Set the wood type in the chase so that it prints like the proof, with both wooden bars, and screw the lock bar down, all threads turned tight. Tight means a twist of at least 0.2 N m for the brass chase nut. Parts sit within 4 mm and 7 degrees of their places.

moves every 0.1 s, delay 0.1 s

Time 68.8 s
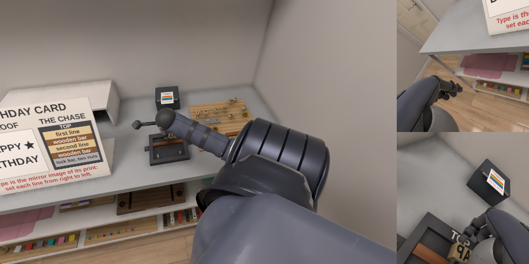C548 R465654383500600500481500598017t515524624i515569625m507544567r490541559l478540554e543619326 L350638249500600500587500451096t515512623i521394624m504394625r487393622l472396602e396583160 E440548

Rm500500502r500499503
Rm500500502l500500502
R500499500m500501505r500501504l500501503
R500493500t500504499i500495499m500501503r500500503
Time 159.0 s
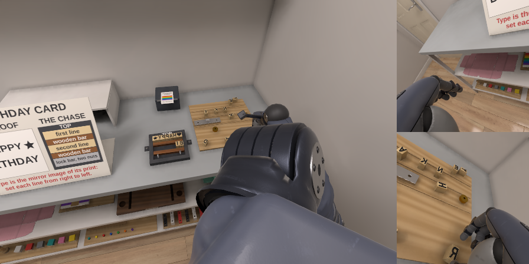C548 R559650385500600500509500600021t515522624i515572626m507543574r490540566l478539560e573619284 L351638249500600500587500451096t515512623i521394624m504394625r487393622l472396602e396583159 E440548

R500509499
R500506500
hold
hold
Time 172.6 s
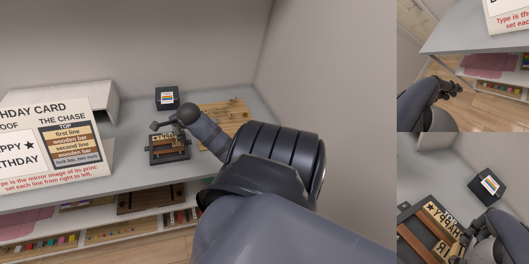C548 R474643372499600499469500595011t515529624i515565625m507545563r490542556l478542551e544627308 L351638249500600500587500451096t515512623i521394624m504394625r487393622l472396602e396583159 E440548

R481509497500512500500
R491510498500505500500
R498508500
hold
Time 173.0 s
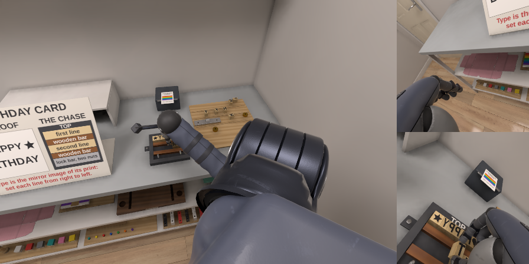C548 R469647371499600500480500598011t515529624i515565625m507545563r490542556l478542551e537629307 L351638249500600500587500451096t515512623i521394624m504394625r487393622l472396602e396583160 E440548

hold
hold
R500502499
R501504499
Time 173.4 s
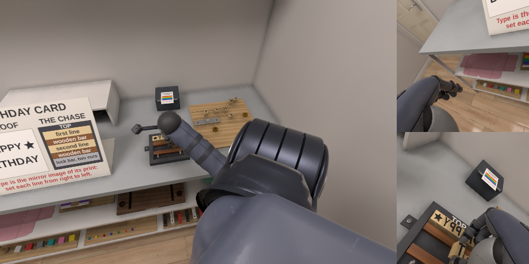C548 R469648371499600500479500598011t515529624i515565625m507545563r490542556l478542551e538630307 L351638249500600500587500451096t515512623i521394624m504394625r487393622l472396602e396583160 E440548

R501507499
R500509500
R500510500
R500511500
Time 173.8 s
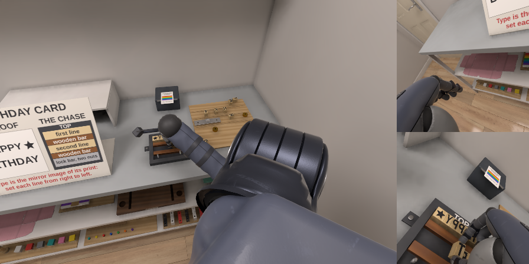C548 R469651371499600500479500598011t515529624i515565625m507545563r490542556l478542551e538630305 L351638249500600500587500451096t515512623i521394624m504394625r487393622l472396602e396583159 E440548

R501509500500501500500
R501505500
R501503500
R502502500
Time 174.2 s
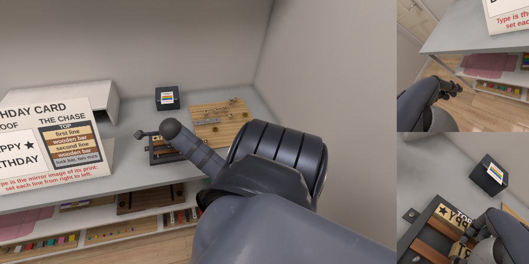C548 R469654371499600500480500598011t515529624i515565625m507545563r490542556l478542551e539630304 L351638249500600500587500451096t515512623i521394624m504394625r487393622l472396602e396583159 E440548

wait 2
R500501500
hold
Rt500508498i501492498r500501500
Rt500503499i500497499r500501500
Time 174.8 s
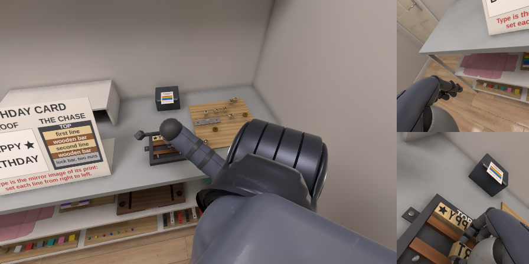C548 R469654371499600500480500598011t515529624i515565625m507545563r490542556l478542551e539630304 L351638249500600500587500451096t515512623i521394624m504394625r487393622l472396602e396583160 E440548

Rt500499500i500501500r500499500
Rt500498500i500502500r500499500
Rt500497500i500504500
hold
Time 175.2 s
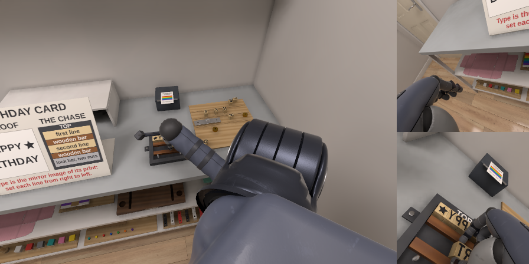C548 R469654371499600500480500598014t515526624i515566625m507545563r490542556l478542551e539630304 L351638249500600500587500451096t515512623i521394624m504394625r487393622l472396602e396583160 E440548

hold
Ri500503500
Rt501499500
Ri500502501
Rt501498500
Rt500499500
hold
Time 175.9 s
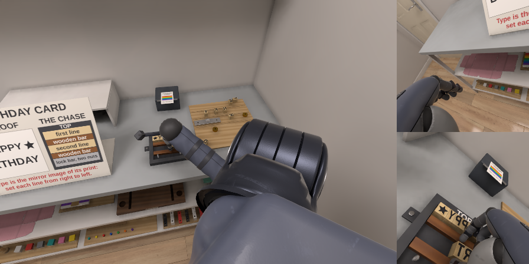C548 R469654371499600500480500598018t516524624i515569626m507545563r490542556l478542551e539630304 L350638249500600500587500451096t515512623i521394624m504394625r487393622l472396602e396583160 E440548

R500500500t500498500i500504500m500499502r500500502l500499501
R500494500i500505500m500499506r500500504l500498503
R502487502i500505500m500498507r500499503l501498506
R512482508500505500500i500501500m500500506r500499506l500499504
R523481514500510500500i500498500m499500505l500500502
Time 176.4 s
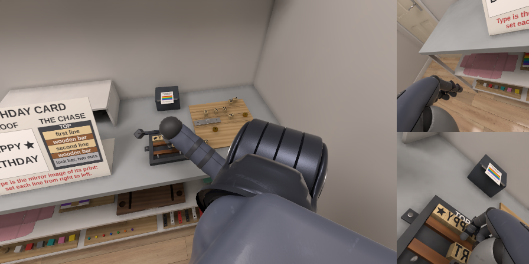C548 R471650372499600500481500598021t515522624i515574626m507543569r490541560l478540555e539630305 L351638249500600500587500451096t515512623i521394624m504394625r487393622l472396602e396583159 E440548

R533484522500516500500r500499505l500500502e504497508
R541488527500521499500m500500503r500500502e503497509
R544491529500525499500r500500501e499497508
R544493529500527500500r500500501l501500501e496497509
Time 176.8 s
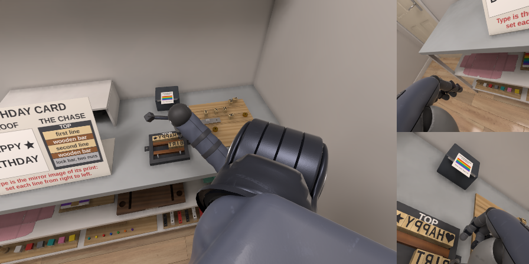C548 R486644382499600500509500600021t515522624i515572626m506543574r490540565l478540558e539628309 L350638249500600500587500451096t515512623i521394624m504394625r487393622l472396602e396583159 E440548

R544495529500527500500
R544497528500528499500
R545498529500528499500l500499501
R545499529500528499500
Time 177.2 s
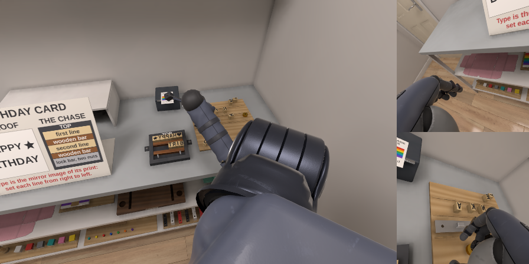C548 R503642393499600500544501590021t515522624i515572626m507543574r490540566l479540559e537627312 L351638249500600500587500451096t515512623i521394624m504394625r487393622l472396602e396583160 E440548

R544501529500528499500
R544502529501527499500e497489523
R543504528501524499500
R540506526500521499500
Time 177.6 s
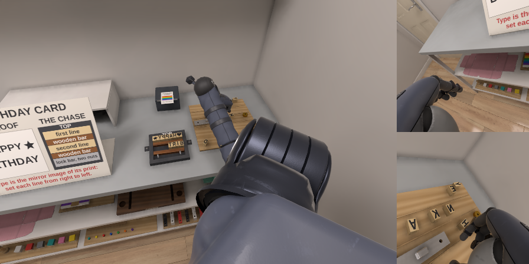C548 R526643408499600500580501560021t515522624i515572626m507543574r490540566l479539559e534622324 L351638249500600500587500451096t515512623i521394624m504394625r487393622l472396602e396583159 E440548

R532507520500516499500
R523506515500511499500
R514507509501506499500
R508507505501503500500
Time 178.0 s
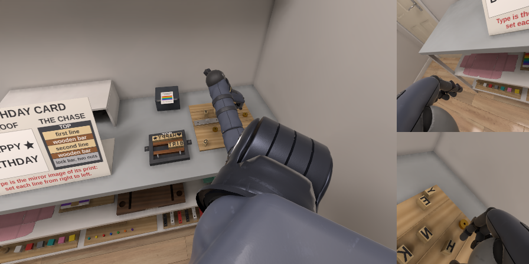C548 R538646416500600500591500540021t515522624i515572626m507543574r490540566l479539559e533618330 L351638249500600500587500451096t515512623i521394624m504394625r487393622l472396602e396583159 E440548

R503504502500501500500
hold
hold
R499507500
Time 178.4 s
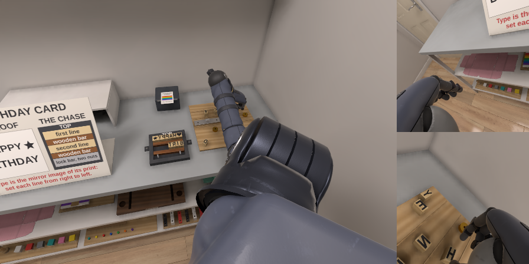C548 R540647417500600500592500539021t515522624i515572626m507543574r490540566l479539559e533618330 L350638249500600500587500451096t515512623i521394624m504394625r487393622l472396602e396583159 E440548

R499514500
R499514500
R500511500
R500508500
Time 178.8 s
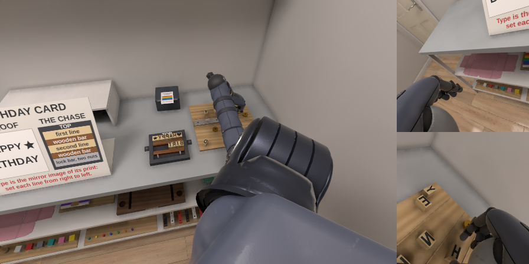C548 R539652417500600500592500539021t515522624i515572626m507543574r490540566l479539559e533619329 L351638249500600500587500451096t515512623i521394624m504394625r487393622l472396602e396583159 E440548

R500506500
R500503500
hold
hold
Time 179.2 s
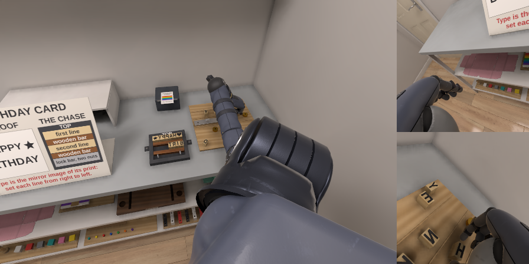C548 R539655417500600500592500539021t515522624i515572626m507543574r490540566l479539559e533619329 L351638249500600500587500451096t515512623i521394624m504394625r487393622l472396602e396583159 E440548

Rt500504500i500494500
hold
Rt500504500i500494500
Rt499503500i500494500
Rt499503500i500494500
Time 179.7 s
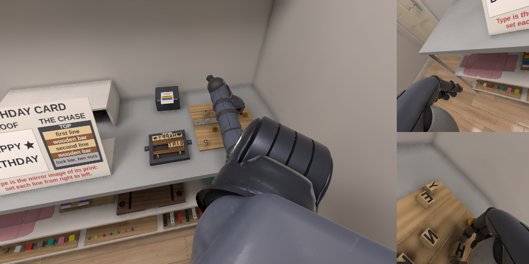C548 R539655417500600500592500539013t516526624i515566626m507543574r490540566l479539559e533619329 L351638249500600500587500451096t515512623i521394624m504394625r487393622l472396602e396583159 E440548

Rt500499500i500498499
Rt501504499i501494498m500500499r500500499
Rt501510498i501491497m500500497r500500497l501501498
Rt501513497i501490497
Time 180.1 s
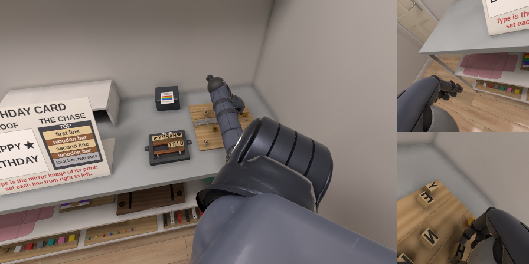C548 R539655417500600500592500539012t515526624i515563625m507543574r490540566l479539559e533619329 L351638249500600500587500451096t515512623i521394624m504394625r487393622l472396602e396583159 E440548

Rm500500497r500500497l501500497
Ri502489497m500500497r500500497l500500498
Rm500500497r500500497l500500498
Rm500500497r500500497l500500498
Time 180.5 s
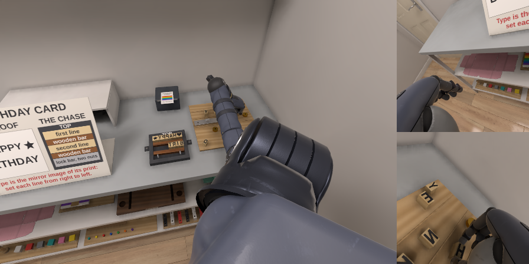C548 R539655417500600500592500539011t515527624i516563625m507543569r490540561l479540556e533619329 L351638249500600500587500451096t515512623i521394624m504394625r487393622l472396602e396583159 E440548

hold
Rm500500497r500500497l500501498
R500496500
R500490500m500500497r500501498l500501498
R497483498500499500500
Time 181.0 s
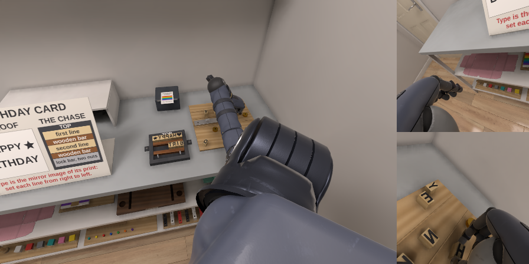C548 R539653417500600500592500539011t515527624i516563625m507544566r490540558l479540553e533619329 L351638249500600500587500451096t515512623i521394624m504394625r487393622l472396602e396583159 E440548

R490478494500497500500
R479478487500492500500m500501498r499501499l500501499
R467483479500485500500e503510485
R460489474500480500500e504512480
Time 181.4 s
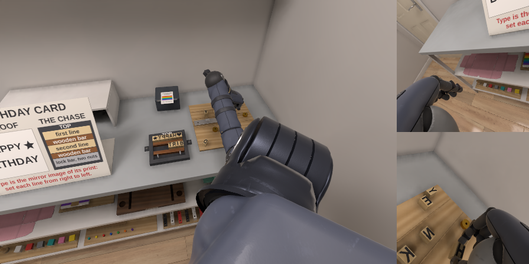C548 R532644413500600500588500548011t515527624i516563625m507544563r490541557l478541552e533621326 L350638249500600500587500451096t515512623i521394624m504394625r487393622l472396602e396583159 E440548

R457492473500478500500m500501500r500502499e503511480
R456495473499476500500
R457497473499475500500
R457497473499474501500
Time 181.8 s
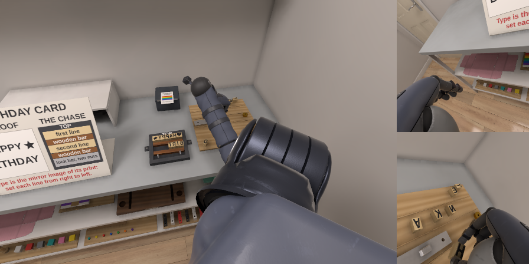C548 R514641401501600500566499575012t515527624i516563625m507545563r490543556l478542551e534626317 L351638249500600500587500451096t515512623i521394624m504394625r487393622l472396602e396583160 E440548

R456498473499474501500
R456500473500474500500
R457501473500474500500e506503491
R457502473499475501500
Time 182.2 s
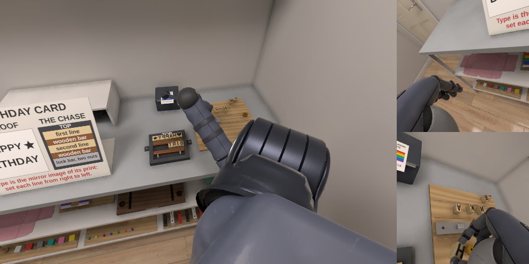C548 R494640389501600500532499595012t515527624i516563625m507545563r490543556l478542551e536628312 L351638249500600500587500451096t515512623i521394624m504394625r487393622l472396602e396583160 E440548

R457503474499476501500
R458505475500477501500
R460507476500479501500
R466508478500484501500
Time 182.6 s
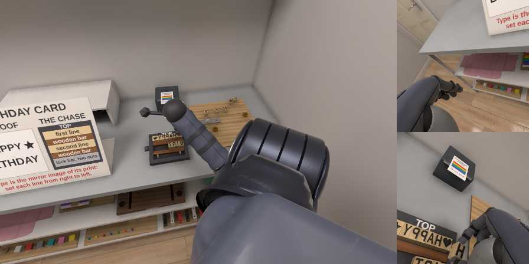C548 R475642377501600500496500600012t515527624i516563625m507545563r490543556l478542551e535629309 L351638249500600500587500451096t515512623i521394624m504394625r487393622l472396602e396583159 E440548

R474507484500489501500
R483507490500493500500
R492509495499497500500
R498508498499499501500
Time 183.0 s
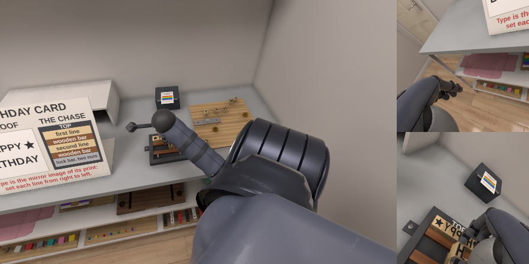C548 R465646371501600500480500598012t515527624i516563625m507545563r490543556l478542551e533630308 L351638249500600500587500451096t515512623i521394624m504394625r487393622l472396602e396583159 E440548

Rt502512497
R500500500
hold
hold
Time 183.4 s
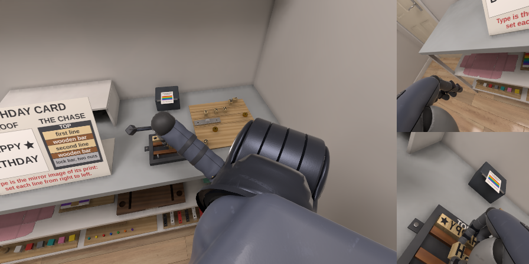C548 R465647370500600499480501598012t516527624i516563625m507545563r490543556l478542551e533630307 L350638249500600500587500451096t515512623i521394624m504394625r487393622l472396602e396583159 E440548

R500501501500501500500
R500503502500502500500
R500506501
R500509500
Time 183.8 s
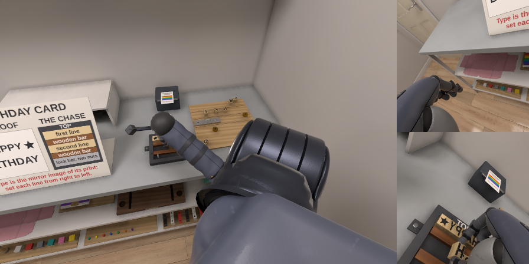C548 R465648371500600499482501598012t516527624i516563625m507545563r490543556l478542551e533630307 L351638249500600500587500451096t515512623i521394624m504394625r487393622l472396602e396583159 E440548

R500511500e505500498
R501511500e505499499
R501508500
R501506500
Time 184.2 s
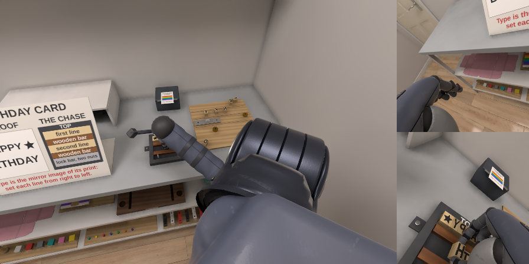C548 R465653371500600499482501598012t516527624i516563625m507545563r490543556l478542551e535630306 L350638249500600500587500451096t515512623i521394624m504394625r487393622l472396602e396583159 E440548

R501503500
R501502500
R501501500
hold
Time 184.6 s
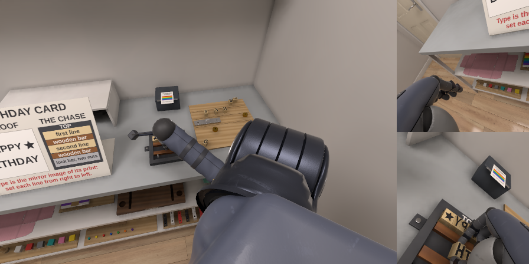C548 R465654371500600499482500598012t516527624i516563625m507545563r490543556l478542551e535630305 L351638249500600500587500451096t515512623i521394624m504394625r487393622l472396602e396583160 E440548

hold
hold
Rt500506499i500494499
Rt500501500i500500501
Rt500498500i500501500
